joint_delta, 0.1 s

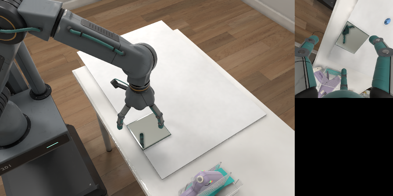R joints -56 28 93 -20 70 -53, 343 418 142, 0 -1 -100, 0 100 -1, 137, tips 0 -77 147, 66 38 147, -66 38 147. Torso joints 369. Camera 766 186 840, -53 33 -78, 53 85 0

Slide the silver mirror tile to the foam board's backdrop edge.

R466567464518456546501t500500500i499500500m500500500
